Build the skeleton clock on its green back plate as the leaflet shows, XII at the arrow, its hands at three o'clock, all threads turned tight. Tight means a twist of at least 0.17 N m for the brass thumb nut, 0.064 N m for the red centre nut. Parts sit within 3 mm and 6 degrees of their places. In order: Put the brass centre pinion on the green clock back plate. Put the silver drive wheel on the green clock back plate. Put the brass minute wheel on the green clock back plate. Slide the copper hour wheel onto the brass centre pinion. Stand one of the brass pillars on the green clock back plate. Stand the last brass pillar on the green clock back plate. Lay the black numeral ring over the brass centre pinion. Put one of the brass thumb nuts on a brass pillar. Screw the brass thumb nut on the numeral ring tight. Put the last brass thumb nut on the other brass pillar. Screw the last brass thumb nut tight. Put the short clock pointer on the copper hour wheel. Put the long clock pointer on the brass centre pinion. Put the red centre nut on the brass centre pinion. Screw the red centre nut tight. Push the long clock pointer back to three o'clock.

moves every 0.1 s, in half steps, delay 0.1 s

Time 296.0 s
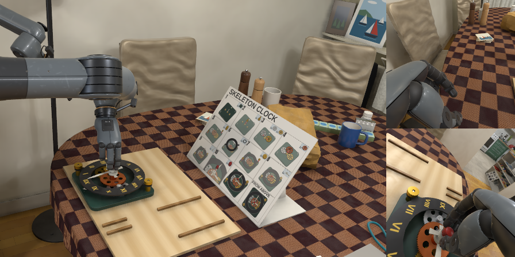C526 R456661504500600500537500407015t517531624i525563626m506561625r487542558e459575452 L408641577545584472462490408013t516474623i525433625m506457574r487460567e297565591

R498498501497390499500i500504499r500499505
R497498499498390501500m500503500r500499506
R498500497498392501500r500500505
R498500497498392501500i500499500m500499500r500500504
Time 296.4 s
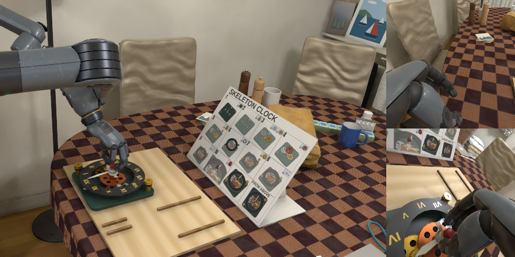C526 R455661504500600500594500465025t517526624i525567625m506567625r487540563e459566445 L408641577545584472461490408013t516474623i525433625m506457574r487460567e297566591

R499498498498392501500
R499498498498390501500e485470407
R501498497498390501500
R502500496498396501500
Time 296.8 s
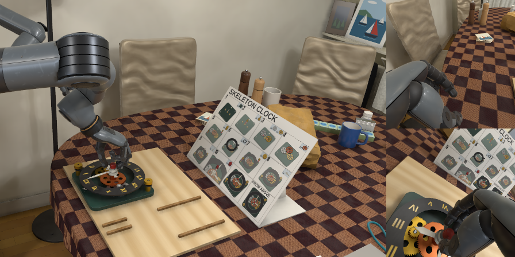C526 R455661504500600499589500545024t517526624i525567625m506567625r487540566e457559428 L408641576545584471461490408013t516474623i525433625m506457574r487460567e297565591

R501502495499404503500
R503498498501426502500t500501500e481476472
R505496501503464501500
hold
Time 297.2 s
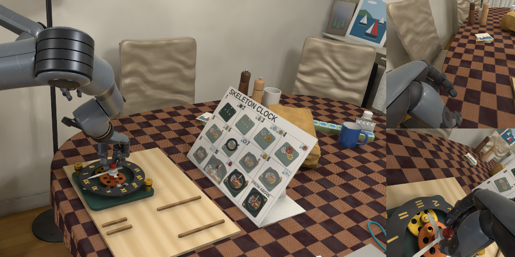C526 R455660503501600500546500589024t517527624i525567625m506566625r487540566e452554415 L408641576545585472461490408013t516474623i525433625m506457574r487460567e298565591

hold
hold
R502502499t499505500i500496500m500495500
R500502500
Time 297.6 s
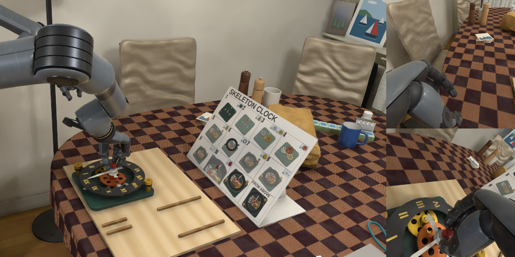C526 R456660503500600500545500589023t517527624i525566625m506566625r487540566e452553415 L408641576545584472461490408013t516474623i525433625m506457574r487460567e297565591

R500502500500502500500t500505500i500495500m500495500
R500500500500504500500t500505500i500495500m500495500
R500500500500506500500t501500500i500495500m500495500
R498500501500512500500i500499500m500494500
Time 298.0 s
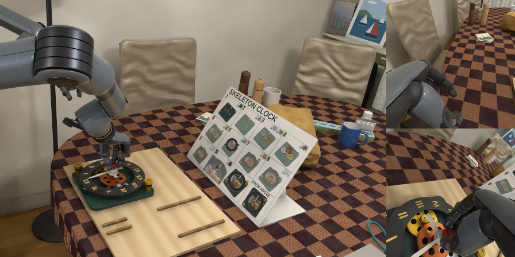C526 R456660503500600500547500588012t517532624i525561625m506560625r487540566e452554415 L408641576545584472462490408013t516474623i525433625m506457574r487460567e297565591

R498502501500544500500t501506498i500498499m500498498
R498500501500580500500t501511497i500497499m500497498r500500498
R498498501502600499500t501514496i500495498m500496497r500500497e524520565
R501498502503608498500
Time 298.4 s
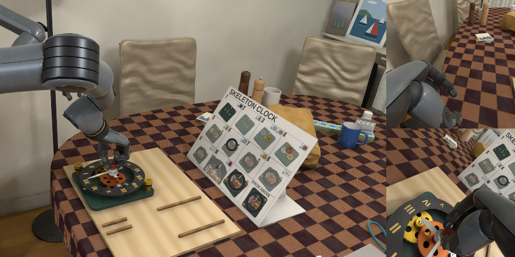C526 R455661503499600499578501562010t517534623i525560625m506559625r487541565e454557418 L408641576545585472462490408013t516474623i525433625m506457574r487460567e297565591

R502498503502610496500i500494498m500494498r500500497
R502496503501612497500m500495498r500500497e516530598
R504496502501610497500
R504496502501612497500r500500497
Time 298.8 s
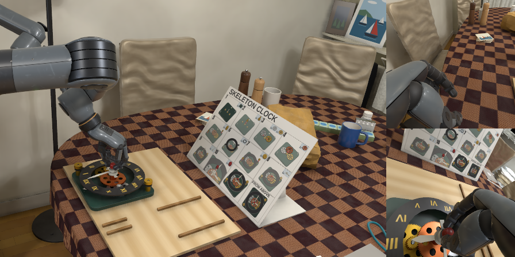C526 R455661504499600500599501486009t516534623i525560624m506558625r487541561e459563436 L408641577545585472462490408013t516474623i525433625m506457574r487460567e298565591

R504496502502612499500e500538563
R503498501502610499500
R503496501502610499500r500501498
R503496501502610499500
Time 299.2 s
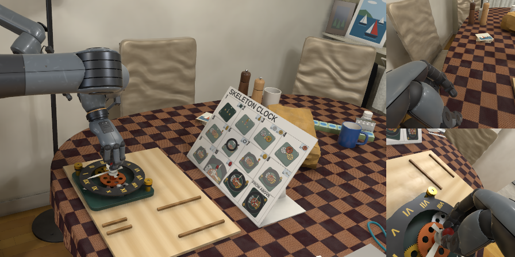C526 R456661504500600500557500418009t516534623i525560624m506559625r487541559e459571449 L408641577545585472462490408013t516474623i525433625m506457574r487460567e298565591

R502498499502610499500
R502498499502608499500r500501499
R500498500502574499500
R500496500500530500500
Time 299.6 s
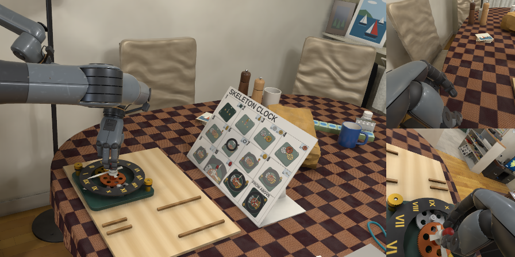C526 R456661504500600500482500402009t516534623i525560624m506559625r487542557e459580451 L408641577545585472462490408013t516474623i525433625m506457574r487460567e298565591

R500496500500506500500
hold
Rt502510498i500495499
R500498500500498500500t501504499i500498499m500498499
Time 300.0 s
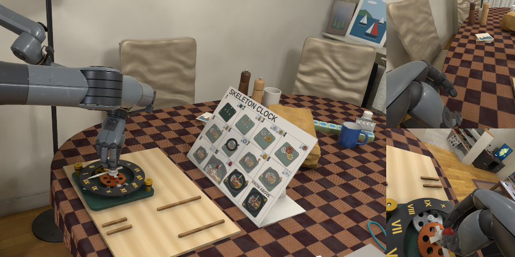C526 R456661504500600500476500403009t516534623i525560624m506559625r486542557e459581451 L408641577545584472461490408013t516474623i525433625m506457574r487460567e298565591

R500498500500494500500t500499500i500500499m500501500
R500498500500460500500t500499500i500501500m500501500
R500498500498418501500t500498500i500502500m500502500
R500498500498396501500t500498500i500502500m500502500e498456504
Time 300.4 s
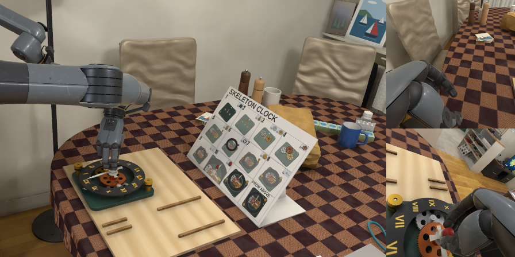C526 R456661504500600500497500400012t516532624i525562625m506560625r486542557e459580451 L408641576545585472461490408013t516474623i525433625m506457574r487460567e298565591

R500498500498390501500t500495500i500504500m500505500
R498498501498390501500i500504500m500507499r500499505
R497500499498390501500m500505500r500498506
R497500499497392499500m500502500r500498507
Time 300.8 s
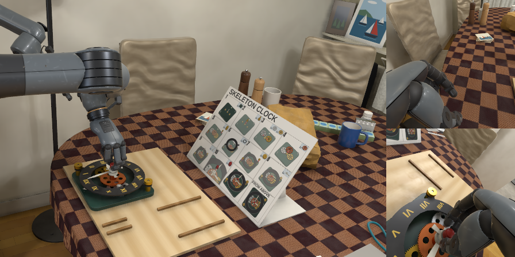C526 R456661504500600500572500431022t516528624i525566624m506566624r487542560e459571449 L408641577545584471461490408013t516474623i525433625m506457574r487460567e298565591

R497498499497392499500t501499500i500501500r500499505
R499498498498392501500
R498500497498390501500r500500502
R498502497498390501500
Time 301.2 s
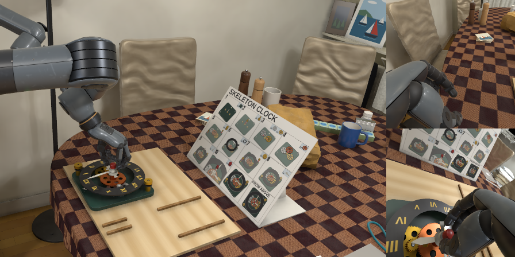C526 R456661504500600500600500505024t517527624i525567624m506567625r487540566e459563437 L408641577545584471461490408013t516474623i525433625m506457574r487460567e298565591

R498500497498392501500
R500500496499398503500e473476418
R500500496499406503500
R502498499499426503500
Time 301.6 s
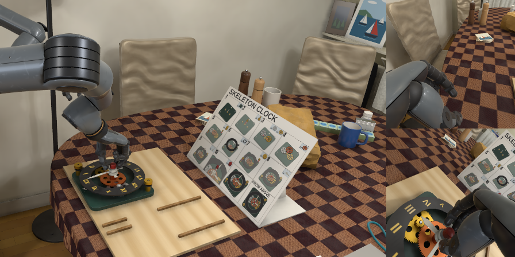C526 R455661503500600499566500575024t517527624i525567624m506567625r487540566e454557418 L408641576545584472461490408013t516474623i525433625m506457574r487460567e298565591

R505498501501460502500
hold
hold
hold
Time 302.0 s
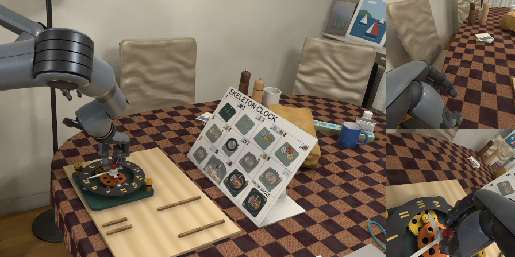C526 R455660504500600500544500590024t517527624i525567624m506567625r487540566e452555414 L408641577545584472461490408013t516474623i525433625m506457574r487460567e297565591

Rt500505500i500496500m500495500
R500500500500502500500
Rt500505500i500496500m500495500
R500500500500504500500t500505500i500496500m500495500
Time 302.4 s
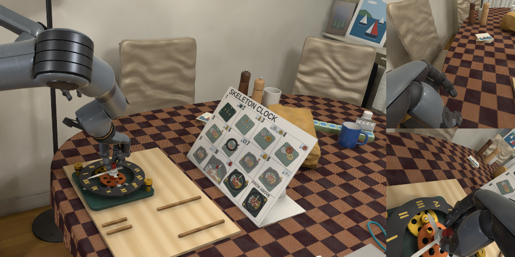C526 R456660504500600500545500589016t517531624i525563624m506563625r487540566e452555414 L408641576545584472461490408013t516474623i525433625m506457574r487460567e297565591

R500500500500506500500t500505500i500496500m500495500
R500500500500512500500t500499500i500495500m500495500
R500502500500544500500t500503499i500499500m500499499
R498502501500580500500t500508498i500498499m500497498r500500499e519520535
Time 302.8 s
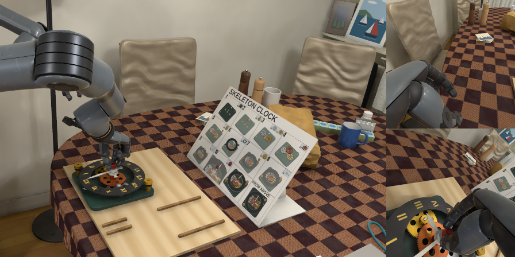C526 R456660504500600500553500585012t517531624i525560625m506559626r487540566e452555414 L408641576545584472461490408013t516474623i525433625m506457574r487460567e297565591

R498500501502600499500t501513496i500497498m500495497r500500497
R499498503503608498500t502513496i500495498m500494497
R502498503502612496500r500500497e522524601
R502498503501612497500i500494499r500500497
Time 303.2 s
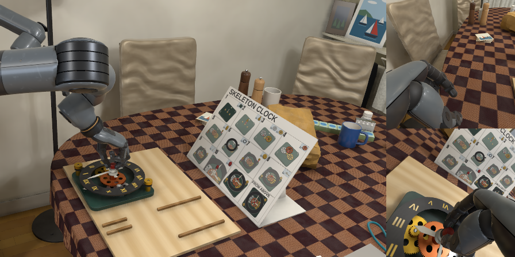C526 R455661503499600501596501527009t516535623i525560624m506559624r487540564e457561425 L408641576545585472462490408013t516474623i525433625m506457574r487460567e297565591

R502498503501612497500m500494498r500500497
R503498501501610497500r500500497
R503498501502610499500
R503498501500610500500r500501497e499536549
